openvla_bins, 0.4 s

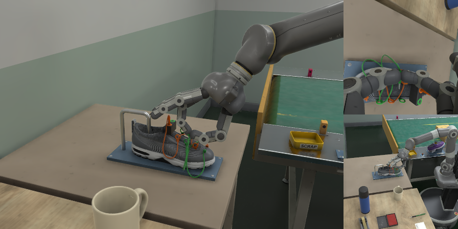R 42 49 774, -63 77 14, -78 -63 -5, 0, tips 0 -12 158, 30 95 176, 0 9 160, -30 97 175. Camera 452, 1 -93 -37

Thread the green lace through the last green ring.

120 119 143 90 145 167 0 128 128 128 128 128 128 128 128 128 128 128 128
